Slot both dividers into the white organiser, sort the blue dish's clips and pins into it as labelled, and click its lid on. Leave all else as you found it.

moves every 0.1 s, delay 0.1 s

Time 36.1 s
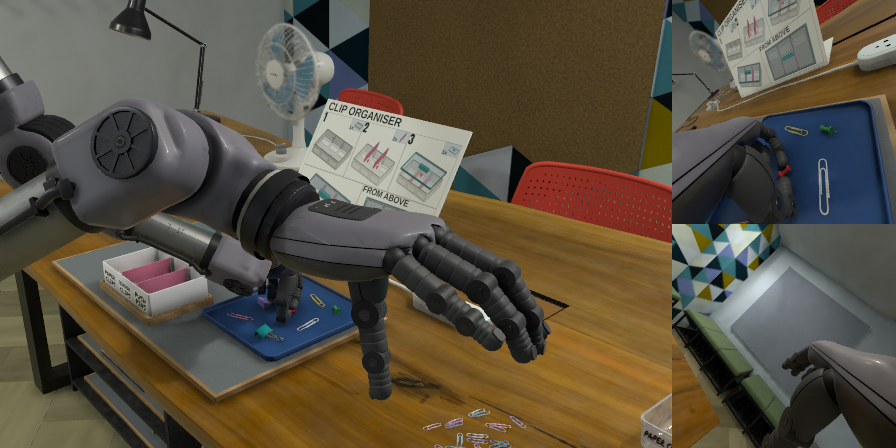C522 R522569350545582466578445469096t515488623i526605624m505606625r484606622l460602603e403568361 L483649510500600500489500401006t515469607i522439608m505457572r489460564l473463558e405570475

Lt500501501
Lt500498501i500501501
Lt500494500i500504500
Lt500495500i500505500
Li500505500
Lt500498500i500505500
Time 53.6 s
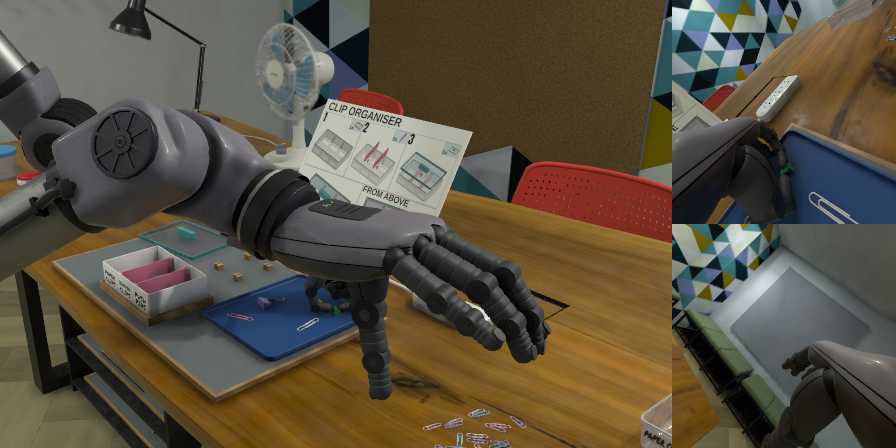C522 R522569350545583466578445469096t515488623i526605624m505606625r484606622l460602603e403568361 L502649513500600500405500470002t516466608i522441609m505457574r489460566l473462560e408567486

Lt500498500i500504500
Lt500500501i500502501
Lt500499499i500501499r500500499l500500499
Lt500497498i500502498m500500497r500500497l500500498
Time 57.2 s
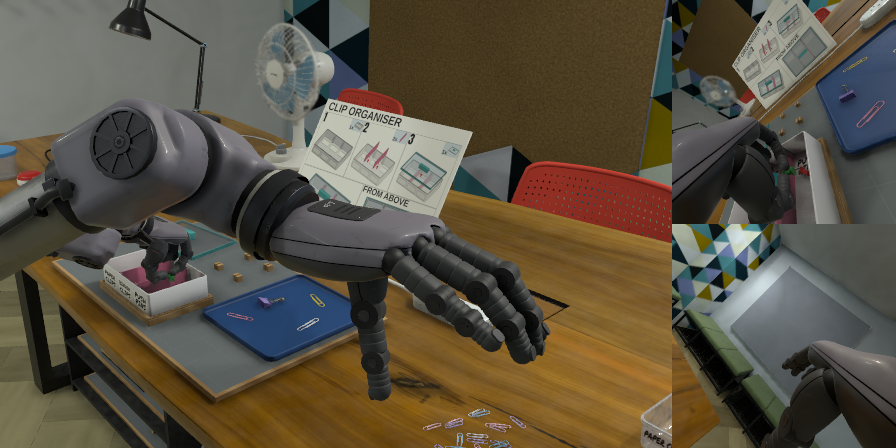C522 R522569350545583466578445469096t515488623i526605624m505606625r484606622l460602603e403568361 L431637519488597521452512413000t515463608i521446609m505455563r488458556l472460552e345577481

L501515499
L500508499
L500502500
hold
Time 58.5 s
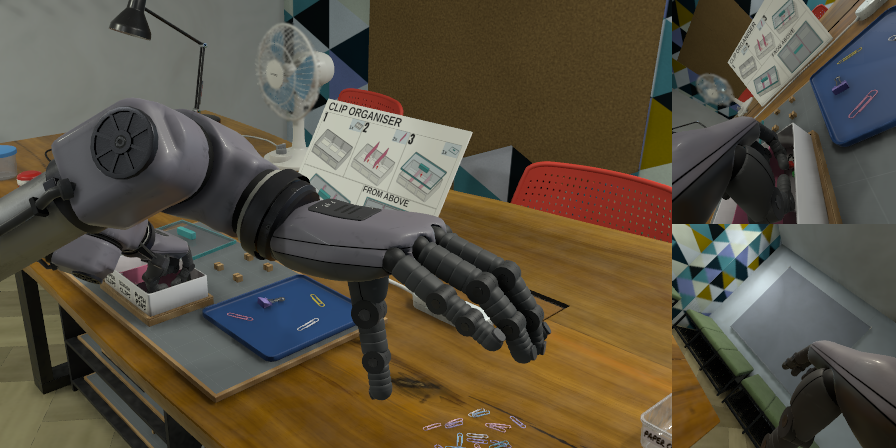C522 R522569350545583466578445469096t515488623i526605624m505606625r484606622l460602603e403568361 L431642519487597521451512413001t515465608i522444609m505455563r488458556l472461552e346577481

L505476500499504500500t500505500m500501509r500503507
L509477501499510499500r500501506l500501504
L514485501499515499500m500499504r500500504l500501503
L517495501498518499500
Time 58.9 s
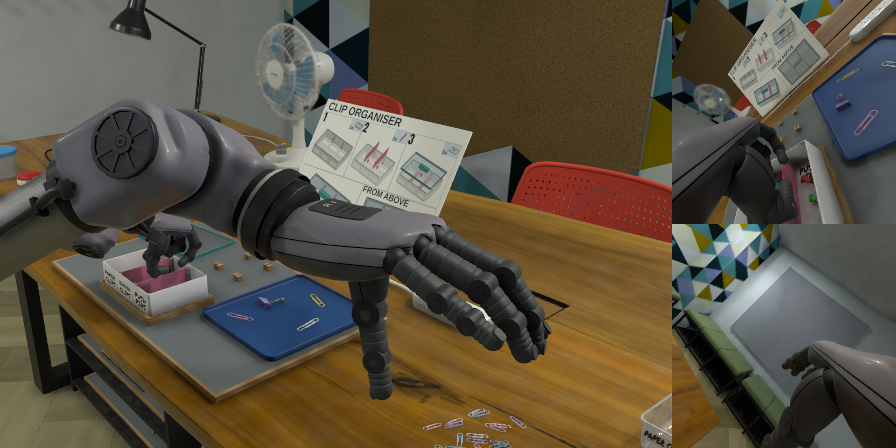C522 R522569350545583466578445469096t515488623i526605624m505606625r484606622l460602603e403568361 L434632519490597521443512419009t515471608i522437609m505457572r489460564l473462558e343576483

L519500501497519499500m500500502r500500502
L517501502498519499500r500500501
L515502502498519499500
L514503501497519500500
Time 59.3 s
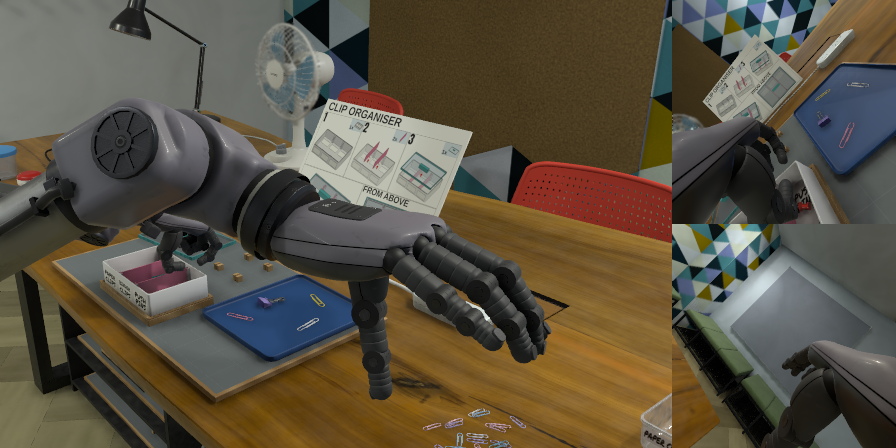C522 R522569350545583466578445469096t515488623i526605624m505606625r484606622l460602603e403568361 L442632520497598520422510438010t515471608i522437609m505457574r489460566l473463559e343575489

L514503501497519500500
L514502501497519500500
L513502501497519500500
L513503501497519500500
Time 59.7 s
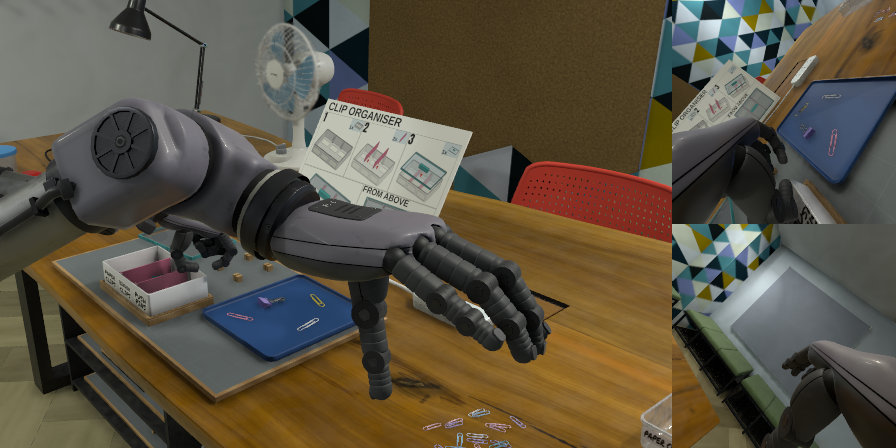C522 R522569350545583466578445469096t515488623i526605624m505606625r484606622l460602603e403568361 L447633520501599516409508459010t515471608i522437609m505457574r489460566l473463559e344574497

L513503502498519500500
L512502502498519500500
L512503501497519501500
L513503501497519501500
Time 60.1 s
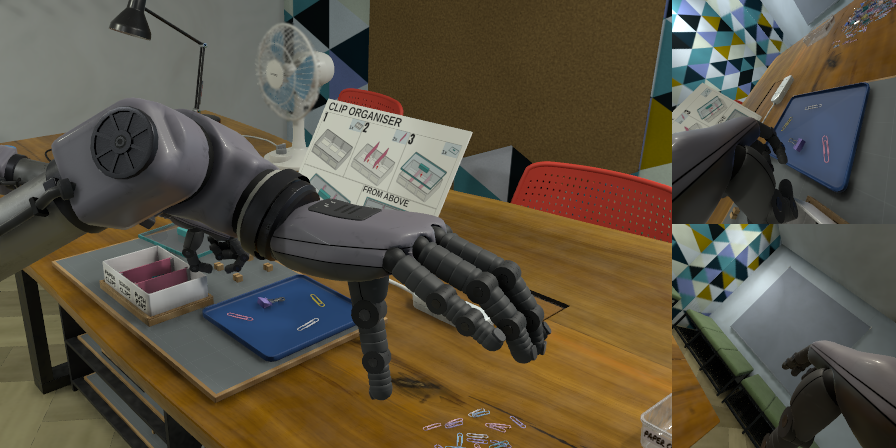C522 R522569350545582466578445469096t515488623i526605624m505606625r484606622l460602603e403568361 L454635520505599511401506491010t515471608i522437609m505457574r489460566l473463559e347572506

L513503501498519501500
L513503502498519501500
L513503502498519501500
L513503501498519502500
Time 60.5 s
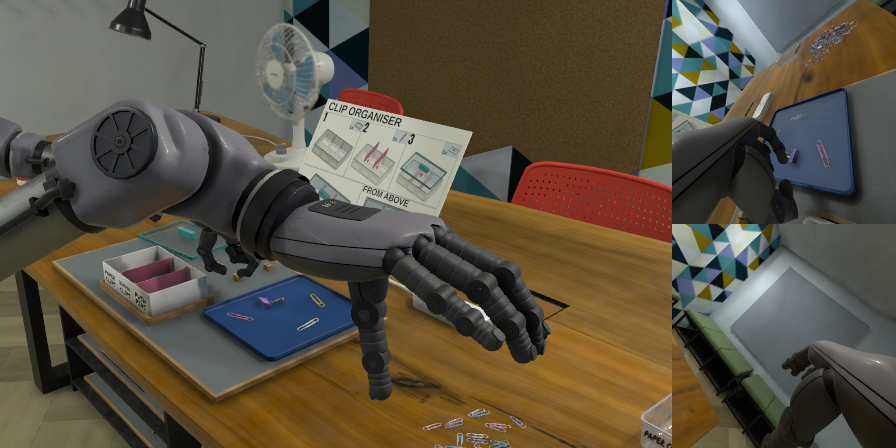C522 R522569350545582466578445469096t515488623i526605624m505606625r484606622l460602603e403568361 L460636521506600507402504520010t515471608i522437609m505457574r489460566l473463559e354569514

L514504501498519502500
L515504501498519502500
L516503502498519502500
L517504501498520503500
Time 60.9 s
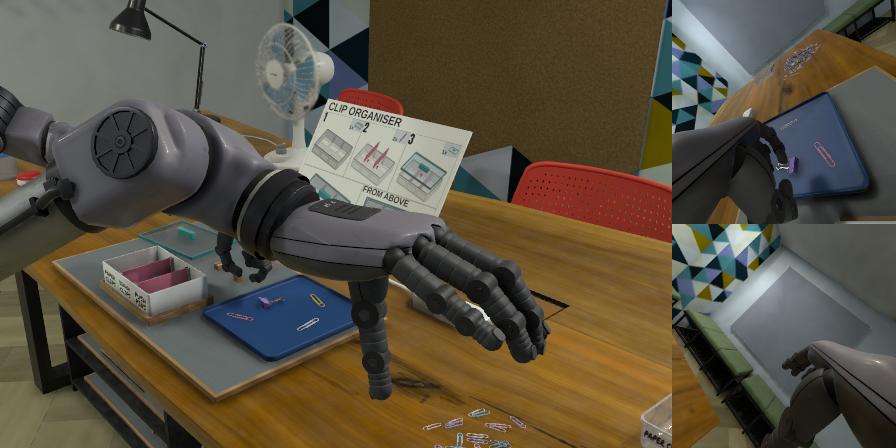C522 R522569350545582466577445469096t515488623i526605624m505606625r484606622l460602603e403568361 L466638521504600503412502547010t515471608i522437609m505457574r489460566l473463559e365567518

L518504501499519503500
L519504501499518502500
L519505501499517502500
L518504501500515502500
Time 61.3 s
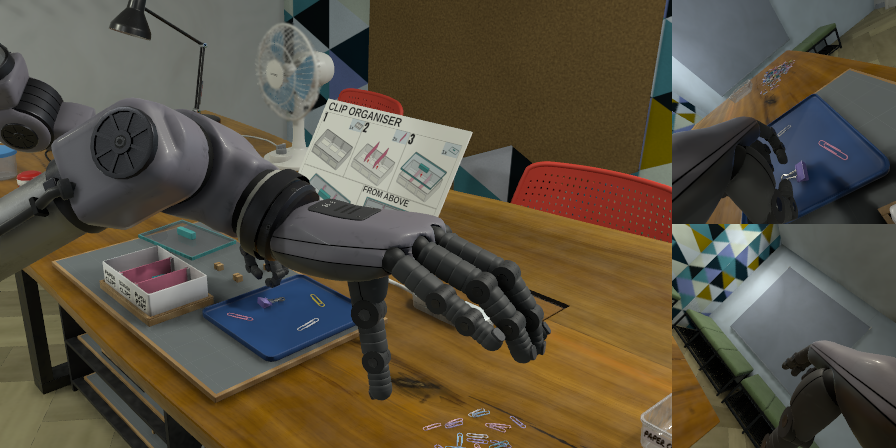C522 R522569350545582466577445469096t515488623i526605624m505606625r484606622l460602603e403568361 L474640521501600500429501570010t515471608i522437609m505457574r489460566l473463559e383566518

L511502500500509501500
hold
L499501500
hold
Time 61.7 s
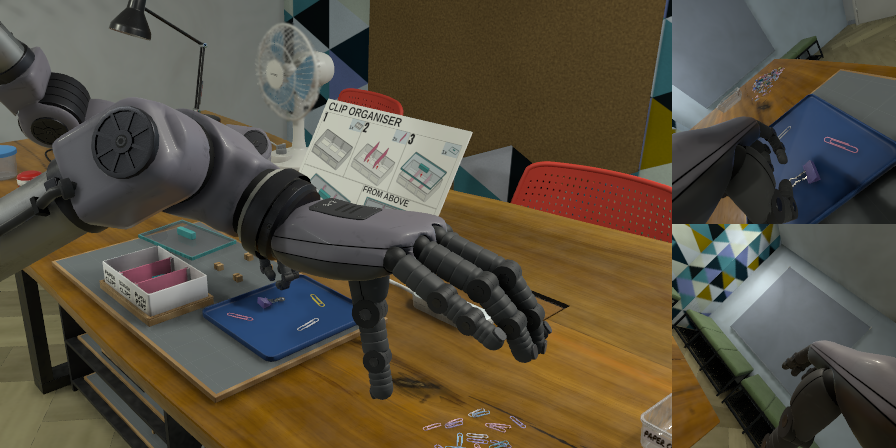C522 R522569350545582466577445469096t515488623i526605624m505606625r484606622l460602603e403568361 L478641521500600500437500578010t515471608i522437609m505457574r489460566l473463559e395564515

L501501500
L500506500
L499513500
L500515500
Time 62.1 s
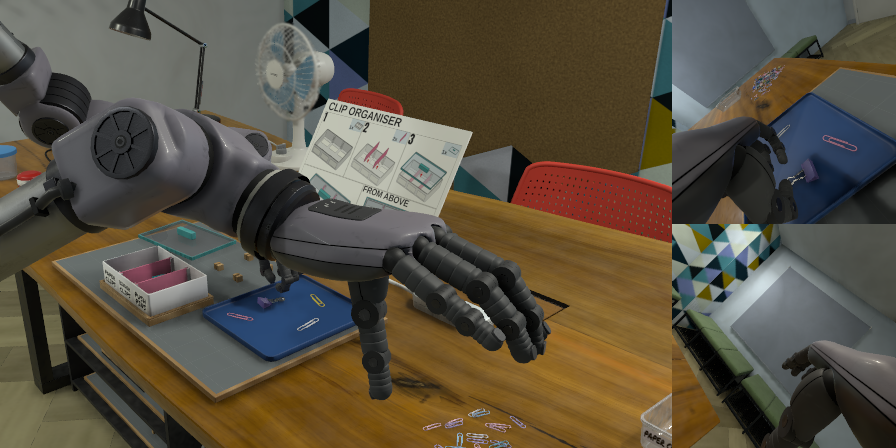C522 R522569350545583466578445469096t515488623i526605624m505606625r484606622l460602603e403568361 L477643521500600500437500577010t515471608i522437609m505457574r489460566l473463559e395564514

L500515500
L500511500
L500508500
L500504500
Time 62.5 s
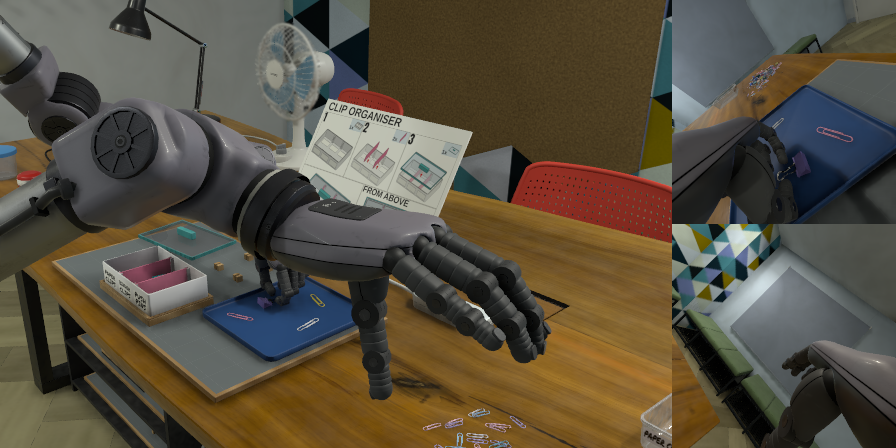C522 R522569350545582466577445469096t515488623i526605624m505606625r484606622l460602603e403568361 L477649521500600500437500577010t515471608i522437609m505457574r489460566l473463559e400563512

hold
hold
Lt500498500i500501500
Lt500495500i499504500
hold
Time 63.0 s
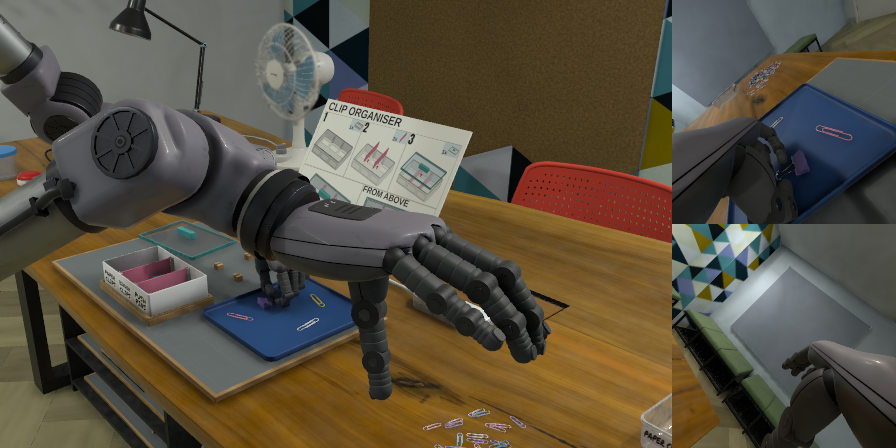C522 R522569350545583466578445469096t515488623i526605624m505606625r484606622l460602603e403568361 L478649521500600500437500577009t515470608i522437609m505457574r489460566l473463559e401563511

Li499504500
Lt500498500i499504500
Li499504500
Lt500498500i499504500
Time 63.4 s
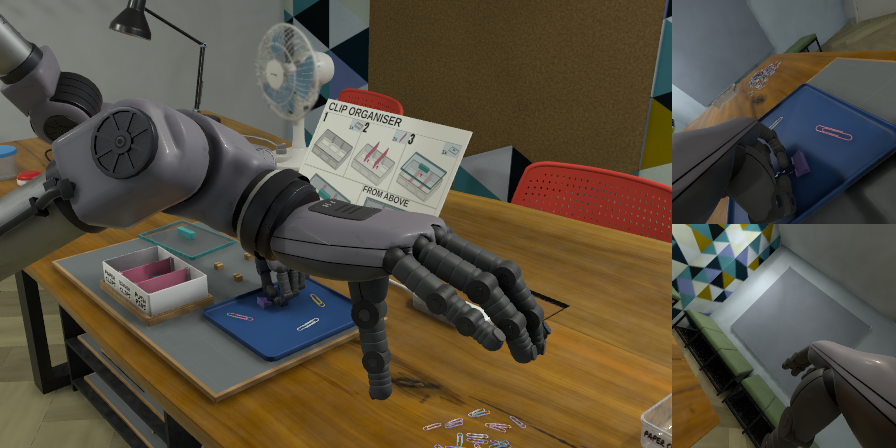C522 R522569350545583466578445469096t515488623i526605624m505606625r484606622l460602603e403568361 L478649521500600500437500577002t515466608i522443609m505457574r489460566l473463559e401563511

Lt500500501i500500501
Lt501499499i500501499m500500499
L500501500t501497498i500503498m500500497r500500498l500499498
L500500500r500500497l500500498
L500496500t500496499i499504499m500500497l500500497
